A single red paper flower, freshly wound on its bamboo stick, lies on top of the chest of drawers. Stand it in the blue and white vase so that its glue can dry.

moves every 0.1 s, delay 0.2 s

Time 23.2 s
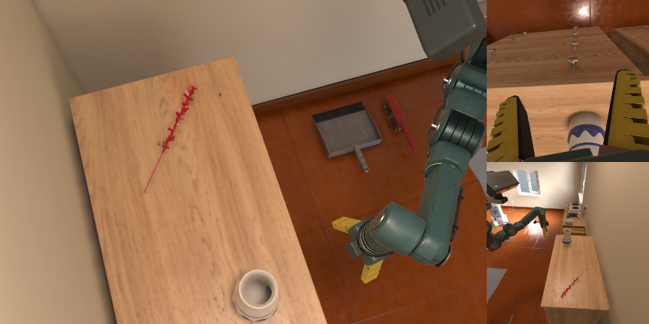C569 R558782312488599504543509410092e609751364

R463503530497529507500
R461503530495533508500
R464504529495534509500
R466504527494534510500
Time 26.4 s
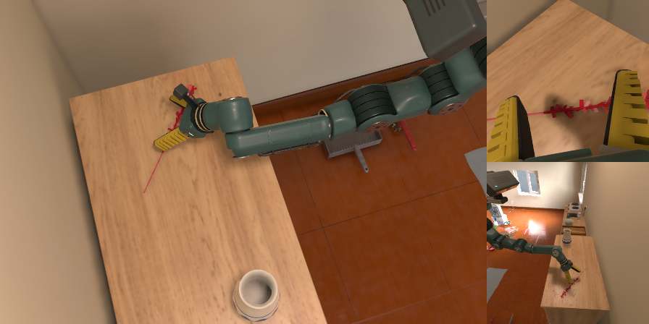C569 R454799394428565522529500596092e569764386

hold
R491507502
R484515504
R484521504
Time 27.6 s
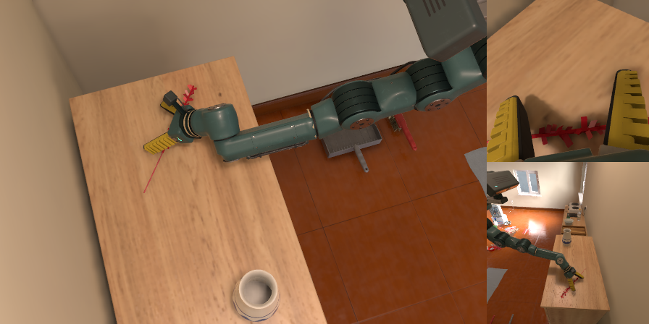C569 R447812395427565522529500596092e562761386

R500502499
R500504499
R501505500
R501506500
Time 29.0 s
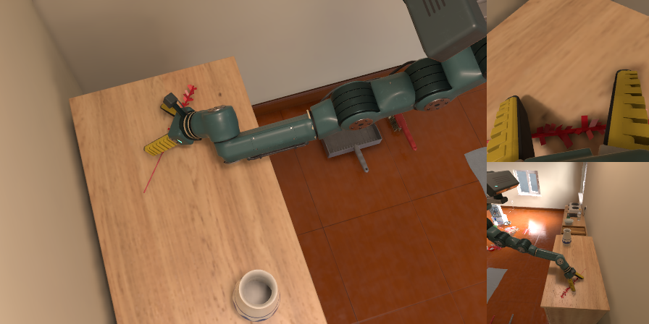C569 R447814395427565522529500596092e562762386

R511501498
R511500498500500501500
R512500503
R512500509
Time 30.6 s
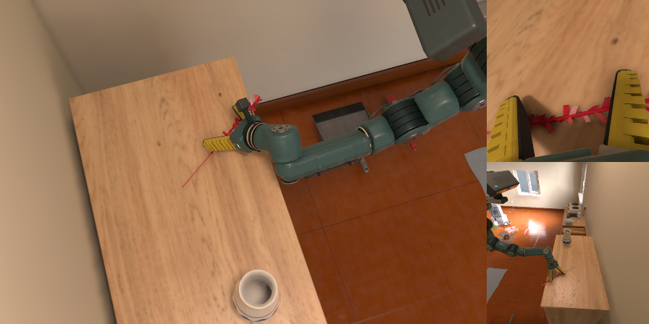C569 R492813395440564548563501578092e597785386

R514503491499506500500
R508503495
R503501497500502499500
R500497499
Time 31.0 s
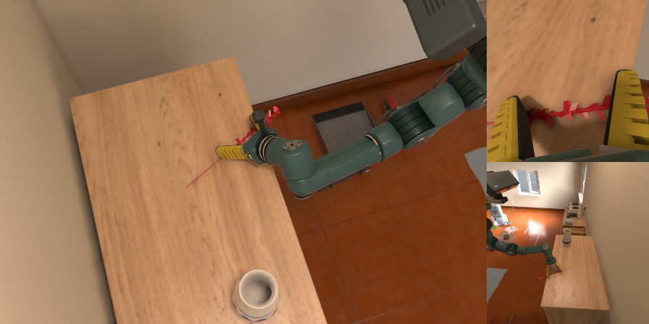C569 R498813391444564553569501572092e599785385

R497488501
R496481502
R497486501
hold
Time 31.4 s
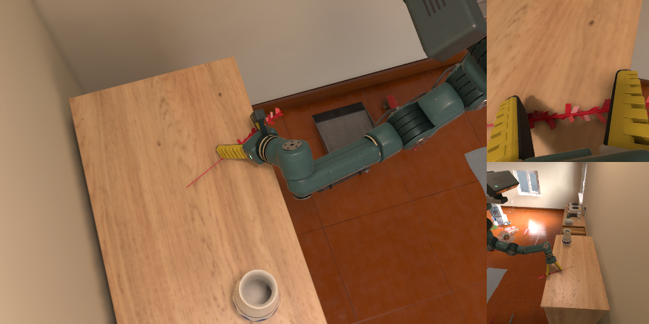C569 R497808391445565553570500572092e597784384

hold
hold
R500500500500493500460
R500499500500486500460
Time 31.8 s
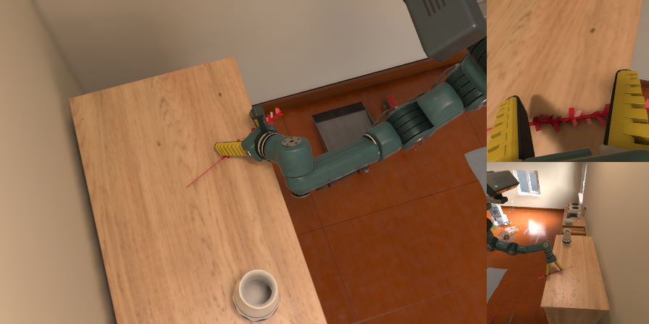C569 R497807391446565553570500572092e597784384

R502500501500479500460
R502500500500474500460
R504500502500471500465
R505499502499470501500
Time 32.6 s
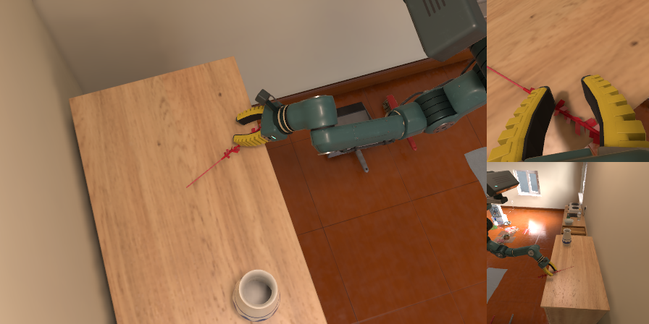C569 R501807392424565501502500600036e617787397

R516500508500469500500
R519501509500469500500
R524503512500470500500
R529507515500472500500
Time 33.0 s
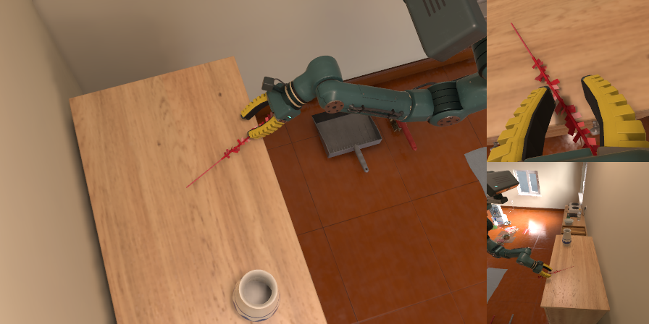C569 R508807396431564468458500591036e620786400

R525514514500481500500
R518521510
R511520504
R504514501500499499500
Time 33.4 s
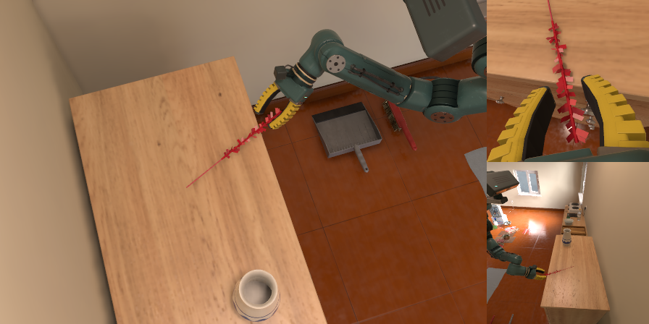C569 R518812402441564450435499576036e621786401

R500507500
hold
hold
R500501500500500500464
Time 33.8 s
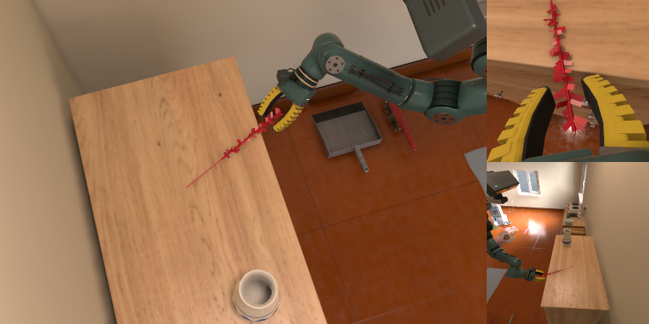C569 R519816402442564450434500575036e622787401

hold
R500500501
hold
hold
hold
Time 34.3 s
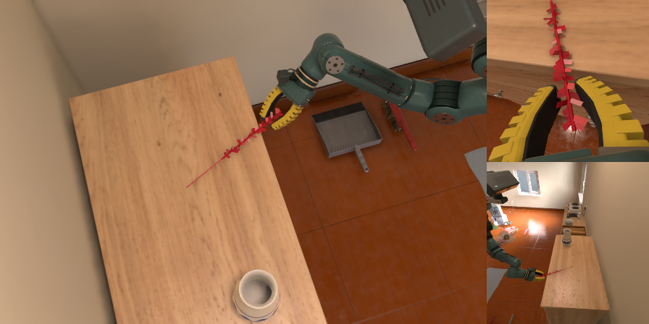C569 R519816402442564449434500575013e622787401

hold
hold
R500500500
R500495500
R500488499
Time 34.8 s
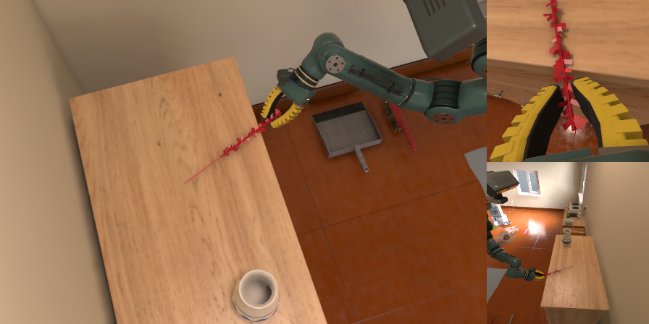C569 R519816402442564449434499575012e622787401

R500477498
R499466496
R499457492500500499500
R498451488
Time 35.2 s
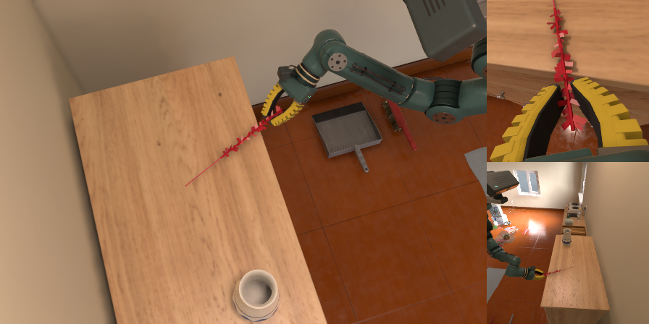C569 R519809402442564450434499575010e621785401

R497450484500501499500
R496450480500501500500
R497452476500502500500
R497454473500502499500
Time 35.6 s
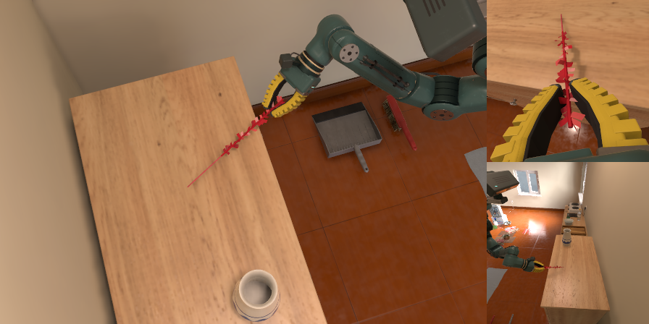C569 R518787396441564451436500577007e617781401

R496456470500503500500
R496458468500504500500
R498460465499504500500
R498461464499504501500e480488485
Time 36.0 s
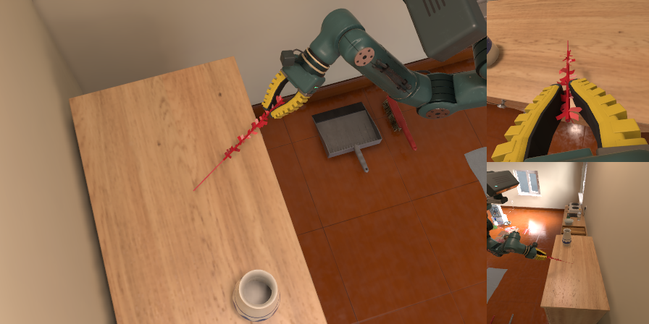C569 R517767384439564454439500579005e610775399

R500462462500504501500e480487481
R501464460500505500500e480485477
R503466459500506500500
R505468459500506500500e486484471
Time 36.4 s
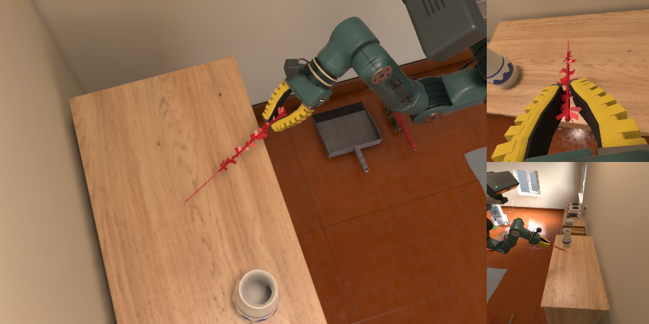C569 R516750368436564458445500583005e601769391

R509468458500506500500e487484467
R511470457500506500500
R514472457500506500500
R516473458500506499500
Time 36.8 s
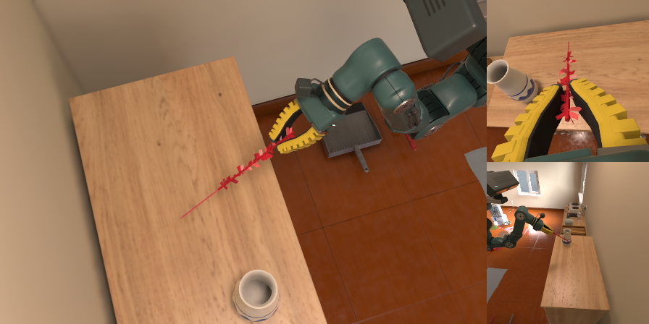C569 R519736349432564464453500588005e596762376

R520475458500506498500
R523477458501507498500
R526479459501507497500
R528479460501507496500
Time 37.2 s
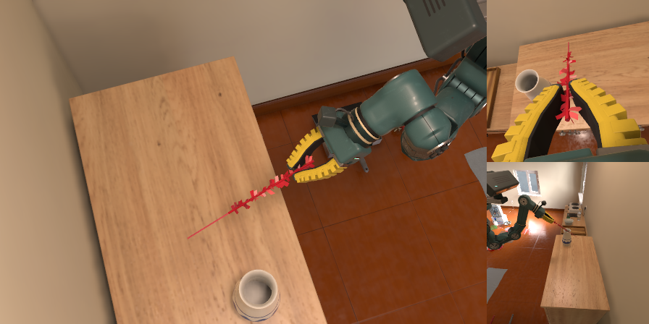C569 R527724331430566471462500593005e599750361

R530482462501507494500
R532483462502506493500
R534485464502506493500
R534487466501506493500
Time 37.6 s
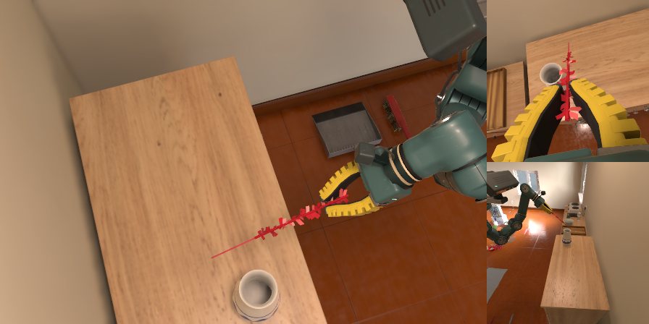C569 R540716313433571481473500596005e605737348

R529491473500505494500
R520494481500503495500
R510498490500501497500
R503500497
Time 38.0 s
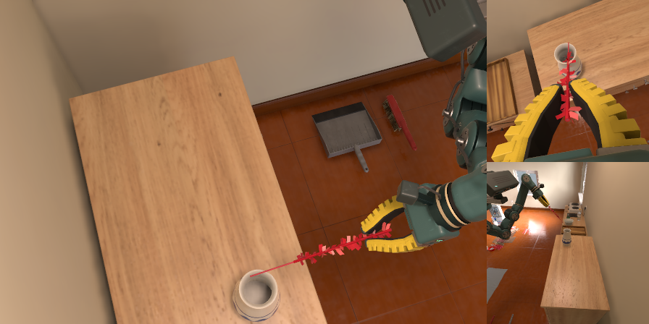C569 R554711300438578489482500598005e613722346

hold
Re501493506
hold
hold
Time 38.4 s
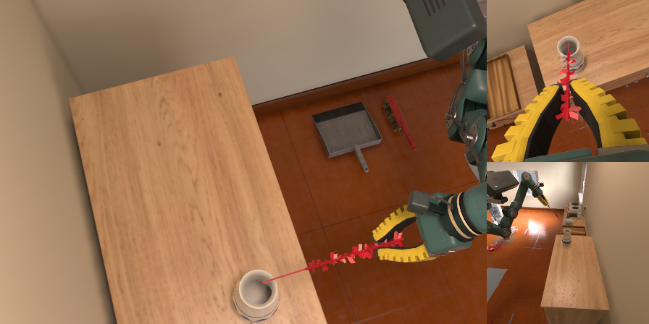C569 R555710298440579489482500598005e614721347

R493505499500500497500
R485510497500500494500
R478514496501500492500
R473517495501499491500
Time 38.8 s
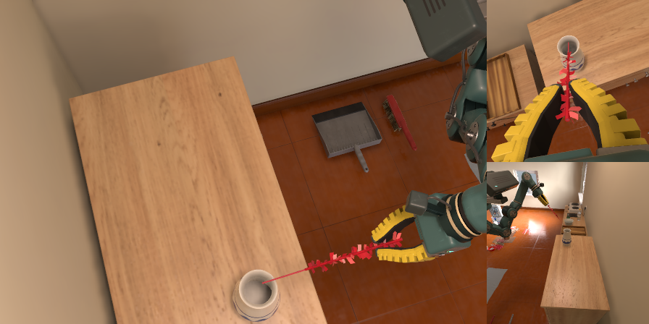C569 R553712298442581489482500598005e611719347

R469520495501499491500e475499493
R468522495501499490500
R469525494501500490500
R471528495501500491500
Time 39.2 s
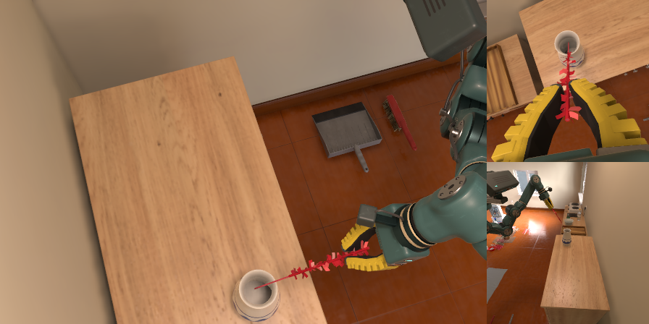C569 R541720296454588491482501598005e601717344

R474531495501500492500e477510493
R477533496501500492500
R481533496500499494500
R485531497500499495500
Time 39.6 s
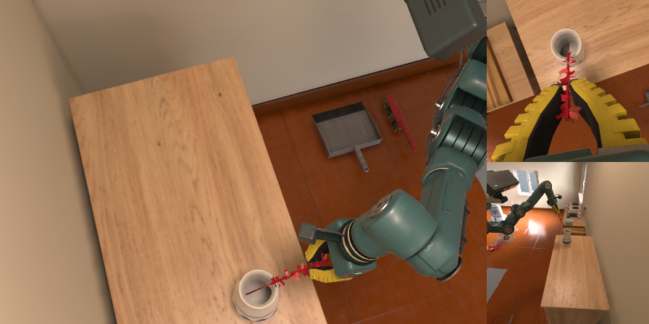C569 R529733293467594493482501598005e591718342

R489527498
R492520499500500499500
R496514499500500499500
R497508499
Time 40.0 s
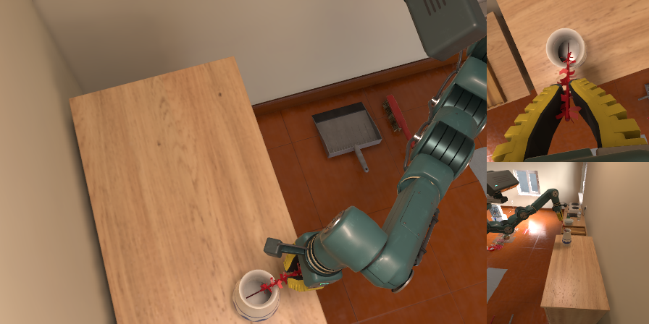C569 R523745292474596494482501598005e587721342

hold
hold
R500500500
hold
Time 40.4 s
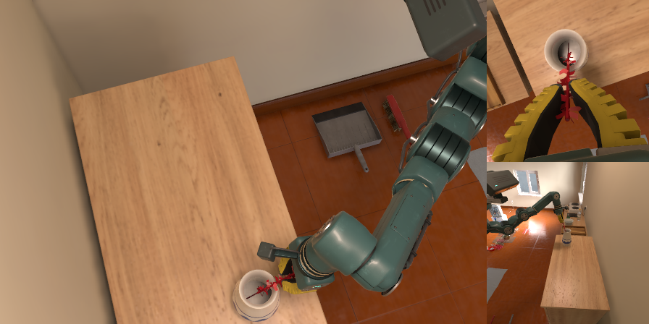C569 R522748292474596494482501598005e587722342

R500500500500500500540
R500500500500500500540
R500500500500500500540
R500500500500500500538
hold
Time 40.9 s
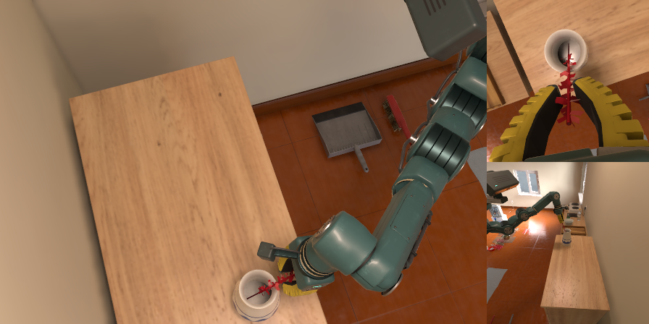C569 R522748292474596494482501598030e587722342

hold
hold
hold
R500499500
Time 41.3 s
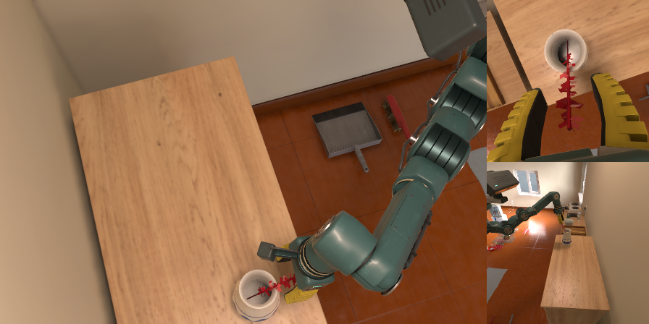C569 R522748292474596494482501598055e587722342

R502494501
R505487501500500501500
R509476501500500503500
R513467502499500504500
R519462504499500506500
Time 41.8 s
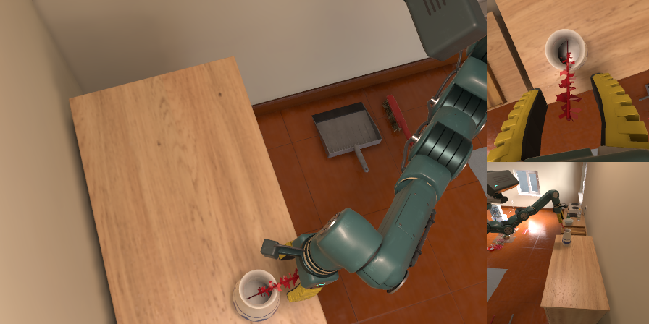C569 R524743293472596494482501598055e588720342

R525462505499500508500
R531463505499500510500
R534466505498501511500e529496507
R535471506498501511500
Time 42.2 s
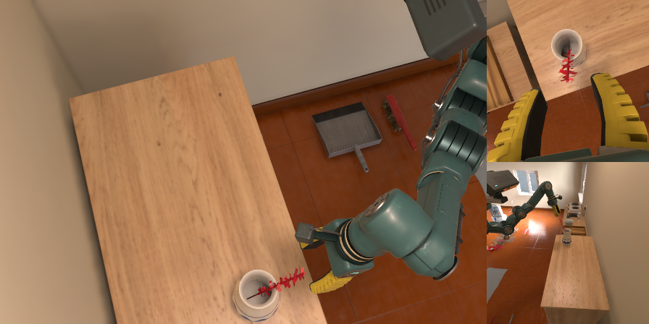C569 R534726295461592491481502598055e596720342

R535476506499500510500e530498511
R528483504500500508500e524496511
R519489503500500506500
R509495502
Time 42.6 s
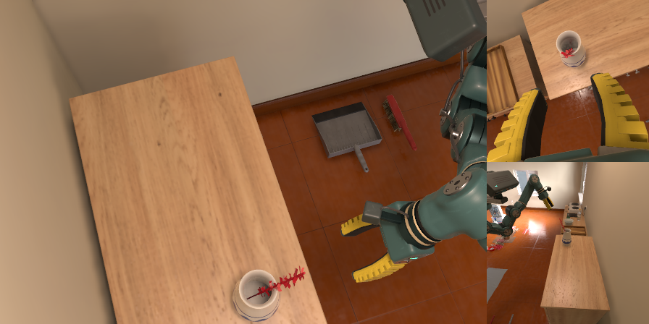C569 R549715297448584489481502598055e608718347

R503498501
hold
hold
hold
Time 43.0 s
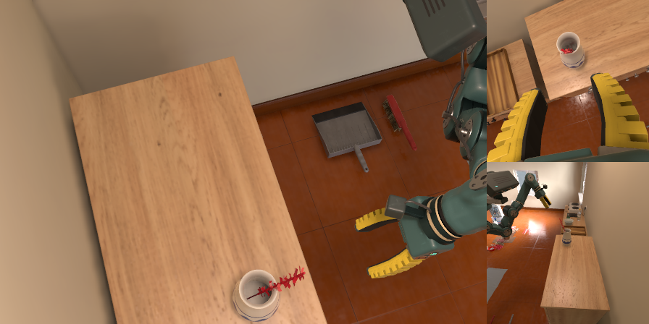C569 R551713298445583489481501598055e610719347

hold
hold
hold
hold
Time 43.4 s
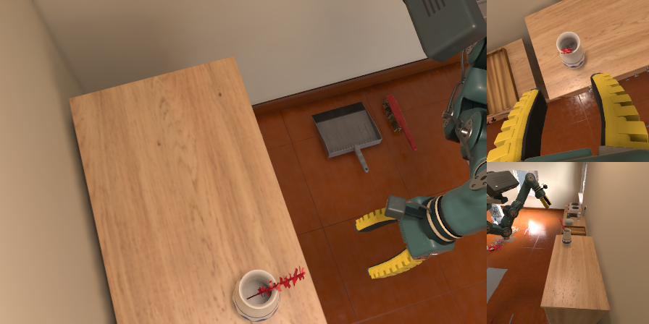C569 R551713298446583489481501598055e610719347

hold
hold
hold
hold
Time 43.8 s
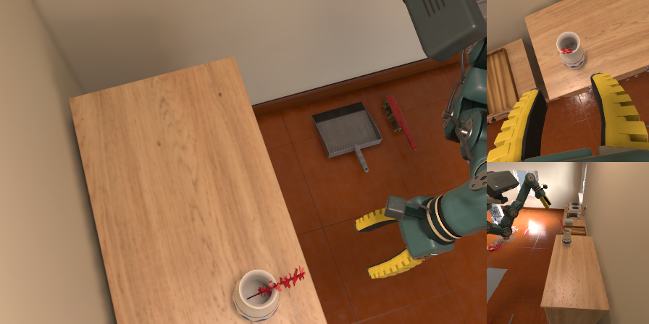C569 R551713298446583489481501598055e610719347

done
